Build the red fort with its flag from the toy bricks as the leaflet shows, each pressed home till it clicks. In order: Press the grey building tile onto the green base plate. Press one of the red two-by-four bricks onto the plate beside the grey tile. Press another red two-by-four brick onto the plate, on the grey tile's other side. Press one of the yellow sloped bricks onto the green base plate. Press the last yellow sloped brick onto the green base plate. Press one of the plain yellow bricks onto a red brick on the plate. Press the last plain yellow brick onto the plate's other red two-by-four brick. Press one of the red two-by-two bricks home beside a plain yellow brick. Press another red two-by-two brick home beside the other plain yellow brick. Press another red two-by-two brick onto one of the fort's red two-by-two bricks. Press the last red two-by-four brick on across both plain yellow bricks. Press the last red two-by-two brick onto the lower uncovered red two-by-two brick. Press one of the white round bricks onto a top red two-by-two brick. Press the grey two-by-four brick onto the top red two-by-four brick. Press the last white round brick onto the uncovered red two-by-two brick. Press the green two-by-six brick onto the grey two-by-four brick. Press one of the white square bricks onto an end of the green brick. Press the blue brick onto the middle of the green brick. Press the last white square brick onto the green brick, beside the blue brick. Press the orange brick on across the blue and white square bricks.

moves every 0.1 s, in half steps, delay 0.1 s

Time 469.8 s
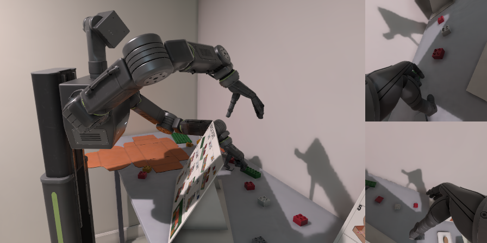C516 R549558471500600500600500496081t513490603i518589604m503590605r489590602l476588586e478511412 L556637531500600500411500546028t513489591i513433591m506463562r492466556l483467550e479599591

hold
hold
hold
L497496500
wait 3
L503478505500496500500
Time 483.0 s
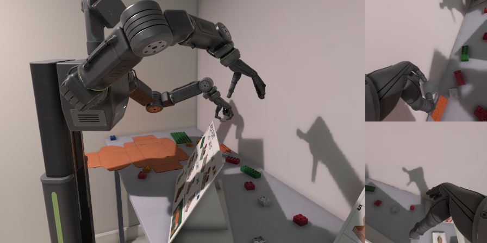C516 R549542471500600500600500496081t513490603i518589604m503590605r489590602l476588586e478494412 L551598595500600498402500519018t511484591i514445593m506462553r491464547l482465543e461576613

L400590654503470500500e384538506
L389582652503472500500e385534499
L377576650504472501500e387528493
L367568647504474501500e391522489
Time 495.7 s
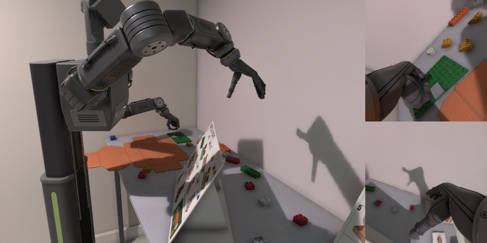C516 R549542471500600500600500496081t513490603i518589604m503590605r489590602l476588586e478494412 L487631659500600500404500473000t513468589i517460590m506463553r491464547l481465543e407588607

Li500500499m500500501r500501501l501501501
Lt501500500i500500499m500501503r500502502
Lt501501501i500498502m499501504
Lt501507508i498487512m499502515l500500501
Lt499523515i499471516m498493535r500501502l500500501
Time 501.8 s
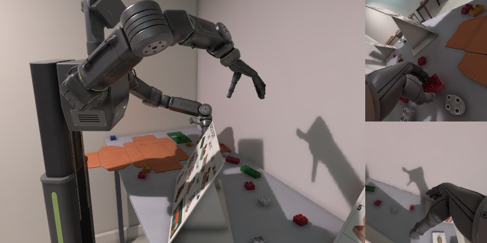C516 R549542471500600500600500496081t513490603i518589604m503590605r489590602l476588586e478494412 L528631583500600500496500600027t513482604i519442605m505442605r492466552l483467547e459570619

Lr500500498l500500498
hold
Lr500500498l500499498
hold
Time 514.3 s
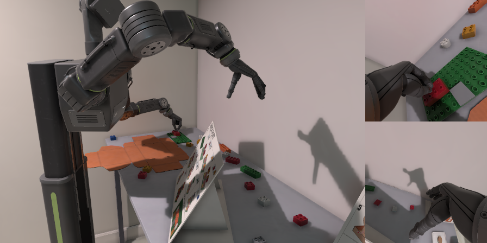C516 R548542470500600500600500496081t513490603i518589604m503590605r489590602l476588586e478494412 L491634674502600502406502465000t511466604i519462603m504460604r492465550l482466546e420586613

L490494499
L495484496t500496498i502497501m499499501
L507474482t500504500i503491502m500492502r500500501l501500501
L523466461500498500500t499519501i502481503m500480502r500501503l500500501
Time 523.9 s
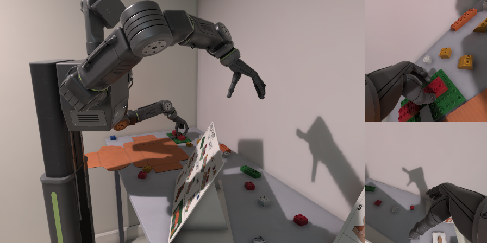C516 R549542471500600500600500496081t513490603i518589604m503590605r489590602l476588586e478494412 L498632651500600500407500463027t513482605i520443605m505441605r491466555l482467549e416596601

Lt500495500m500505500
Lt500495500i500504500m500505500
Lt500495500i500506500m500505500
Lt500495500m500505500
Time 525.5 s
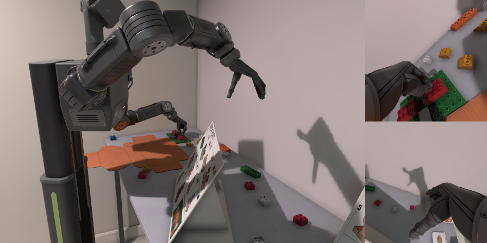C516 R549542470500600500600500496081t513490603i518589604m503590605r489590602l476588586e478494412 L499633650501600500407501464000t512462604i519459605m505459605r491466553l482467548e416596601

L494536500r500500498l500500498
Lr500500498l500500498
Lt502487495i498505498m500505497r500500498
Lt501497499i500499500m500499500r500499498l500500498
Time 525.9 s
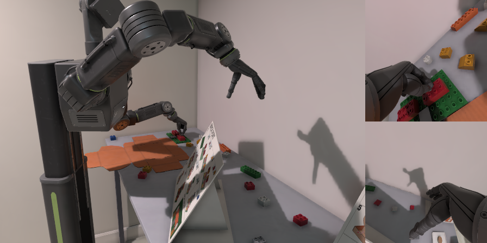C516 R548542470500600500600500496081t513490603i518589604m503590605r489590602l476588586e478494412 L499634651502600501407502463000t512463604i519461604m505460604r492466550l482466545e417596601

Lt500498499i501498501l500499498
Lm500498501l500499500
Lm500499501r500499501l500500501
L493526499
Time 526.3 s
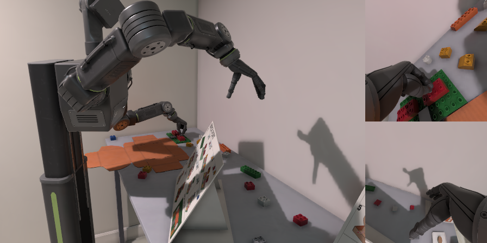C516 R548542470500600500600500496081t513490603i518589604m503590605r489590602l476588586e478494412 L499634651502600501407502463000t511466605i519462604m505459604r492465549l482466544e417596600

L493514499i502497501
L493502499t500496498r500500501l501500501
L494490498
L501480493499502502500t500499499i502495501m500497501
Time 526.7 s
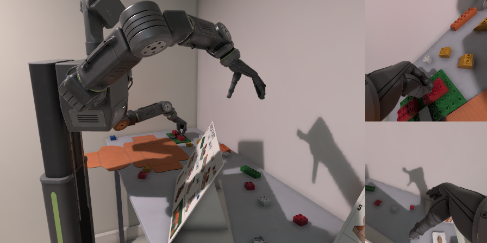C516 R549542471500600500600500496081t513490603i518589604m503590605r489590602l476588586e478494412 L498634651501600500407501463000t512465604i520461605m505458605r492465550l482466545e416596601

L513470479500504500500t499511501i503487503m500486502r500500502l500500501
L527468460500520500500t499524501i501475502m500476501r500500503l500501503
L542478439500542500500t500527500i501476500m500475500l500501503
L554488425500562500500i500482498m500483499l500501503
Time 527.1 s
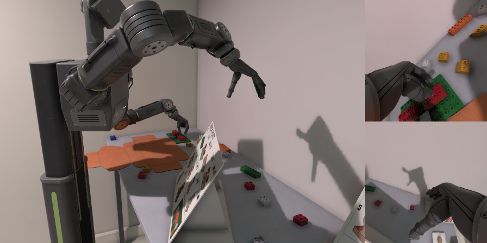C516 R549542471500600500600500496081t513490603i518589604m503590605r489590602l476588586e478494412 L501630647500600500405500469023t511478605i523443608m505442606r492465552l482467547e416596601

L562496419500574500500t501510499i498490498r500500502
L564498416500580500500t500503500
L564498416498582499500i498498500r500501501e549468544
L563498414498582499500t501499501i498500500m501500500e558462547
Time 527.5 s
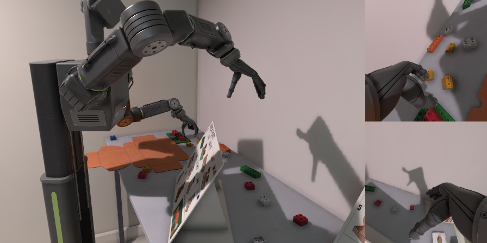C516 R549542471500600499600500496081t513490603i518589604m503590605r489590602l476588586e478494412 L511629634499600500400499509050t512492604i521429605m505430605r492465555l482467550e421593606

L563498414498582499500i499501500r500501501e565454550
L563498414498582499500e576450547
L563498414498582499500e588452538
L561500416498580499500e599456526
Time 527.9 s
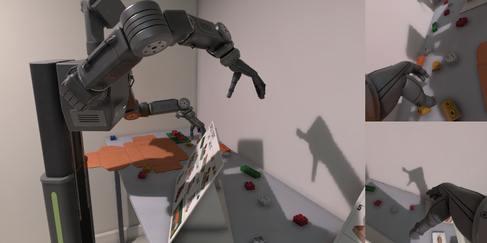C516 R549542471500600499600500496081t513490603i518589604m503590605r489590602l476588586e478494412 L522629620500600500415500553049t513491605i520430605m506430605r492466555l482467550e431586614

L559500419498578499500e606462512
L551504431498568499500e597468501
L537510447501550498500e578476495
L523512467501532498500e552484494
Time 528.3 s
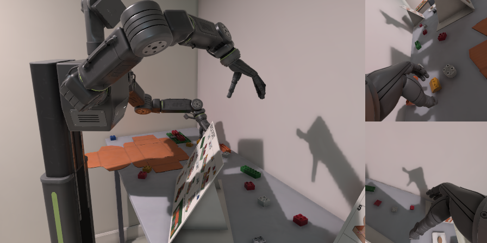C516 R549542471500600499600500496081t513490603i518589604m503590605r489590602l476588586e478494412 L532630607500600500444500583048t513491605i520430605m506430605r492466556l482467550e447580617

hold
L504502493
hold
hold
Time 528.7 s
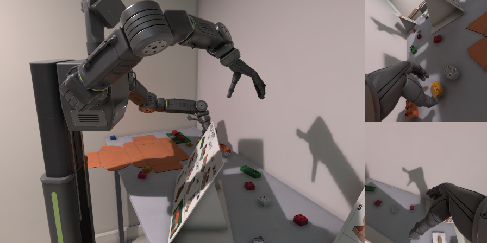C516 R549542471500600499600500496081t513490603i518589604m503590605r489590602l476588586e478494412 L534632605500600500452500588048t513491605i520430605m506430605r492466556l482467550e453578616

hold
L497514497t500496500i500505500m500505500e504500498
L497530497e507500498
L497540497i500505500m500505500e508504494
L497540497500498500500t500496500i500505500m500505500
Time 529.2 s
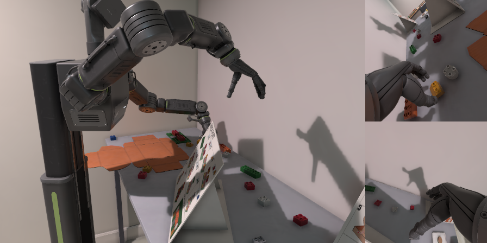C516 R549542471500600500600500496081t513490603i518589604m503590605r489590602l476588586e478494412 L534634604500600500452500588043t513489605i520434605m506433606r492466556l482467550e453577616

L497526497t500496500i500505500m500506500
Lt500496500i500505500m500506500
Lt500495500i500505500m500506500
Lt500495500i500505500m500506500
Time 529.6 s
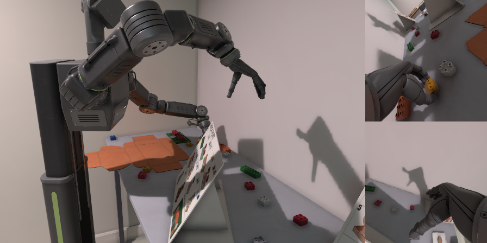C516 R549542471500600500600500496081t513490603i518589604m503590605r489590602l476588586e478494412 L534639604500600500452500587032t513484605i520439605m506439606r492466556l482467550e454579615

Lt500499500i500506500m500506500
Lt500496499i500502499m500502499
L498500499t501489498i499503499m499503498r500500498l500500499
Lt501481495i499504498m499505497l501500498
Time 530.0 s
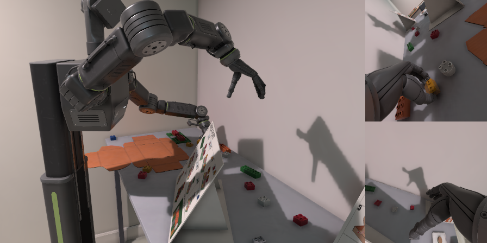C516 R549542471500600500600500496081t513490603i518589604m503590605r489590602l476588586e478494412 L534639604500600500451500587029t513485605i520443606m506443606r492466556l482467550e454579615

Li499506498m499507497r500500497
L497484497t501483496i499508498m500508497l501499498
L497458497t501485496i499509498m500509497r500500498l501500498
L498438499r500500498
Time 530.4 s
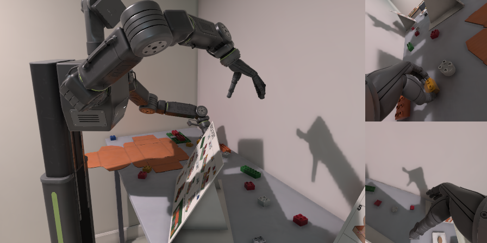C516 R549542471500600500600500496081t513490603i518589604m503590605r489590602l476588586e478494412 L534639604500600500451500587027t513481604i520442605m505442605r492466553l483467548e454579615

L498430499r500500498l500500498
L498442499
L497464497r500500498l500500498
hold
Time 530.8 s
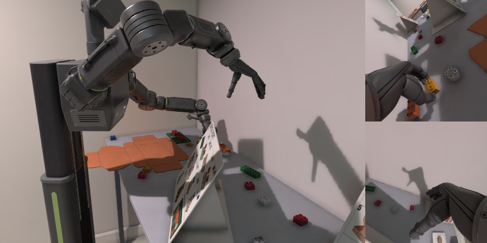C516 R549542471500600500600500496081t513490603i518589604m503590605r489590602l476588586e478494412 L534629604500600500451500587027t513482604i520442605m505443605r492466551l483467545e452575619

hold
L498496499r500499498l500499499
hold
hold
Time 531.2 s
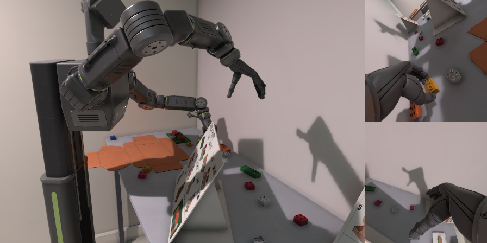C516 R549542471500600500600500496081t513490603i518589604m503590605r489590602l476588586e478494412 L534627604500600500451500587027t513482604i520442605m505443605r492466549l482467544e452574619

hold
Lr499499499l500499499 B498500505
B493502517
B485504535
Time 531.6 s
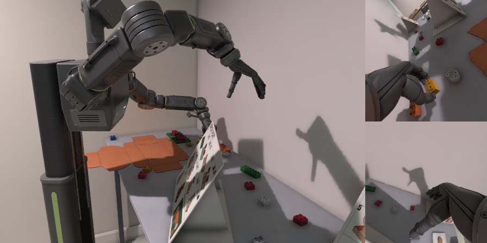C516 R549542473500600500600500497081t513490603i518589604m503590605r489590602l476588586e478494412 L532627605500600500451500587027t513482604i520442605m505443605r492465548l482466543e451574619

L493498502499500499500 B478505550
B474505560
B473505563
B475505559
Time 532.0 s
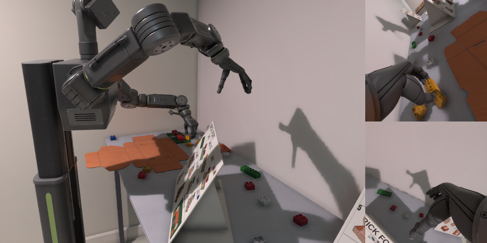C516 R542542497500600499599500512081t513490603i518589604m503590605r489590602l476588586e482494424 L505627626500600500438500578027t513482604i520443605m505443605r491465547l482465543e427574626

B480504548
B486503533
B494501516
hold
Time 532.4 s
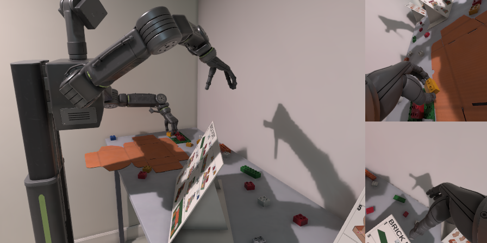C516 R534542515500600499597500525081t513490603i518589604m503590605r489590602l476588586e484494437 L481627638500600499428501570027t513482604i520443605m505443605r491465547l482465543e400574629

hold
hold
hold
hold
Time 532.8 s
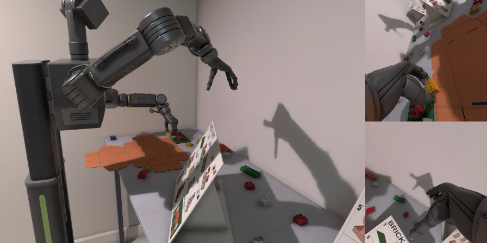C516 R535542515500600499597500525081t513490603i518589604m503590605r489590602l476588586e484494438 L482628638500600500428500570027t513482604i520443605m505443605r491465547l482465543e399574629

hold
hold
hold
L497498521500496500500
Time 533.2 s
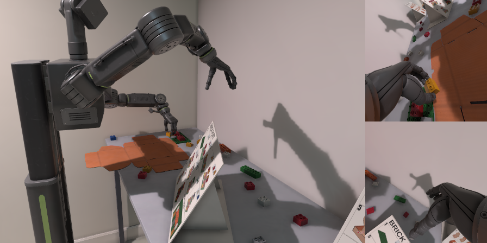C516 R535542515500600499597500525081t513490603i518589604m503590605r489590602l476588586e484494438 L482627638500600500428500570027t513482604i520443605m505443605r491465547l482465543e399574629

L494498542500488500500e508490505
L494498549500466500500t500484496r500499500e491486508
L495498544500444500500
L495498537502428499500
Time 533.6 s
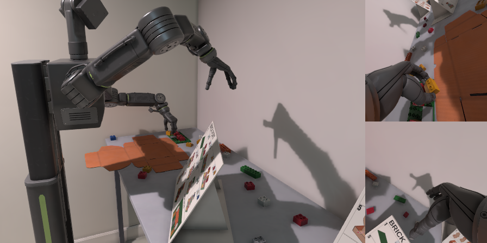C516 R535542515500600499597500525081t513490603i518589604m503590605r489590602l476588586e484494438 L481628644500600499421500562027t512482604i520443605m505443605r491464547l482465543e399573629

L496498534502420499500
L496498531502418499500
R498498497 L496498531502416499500
L496498531501416497500
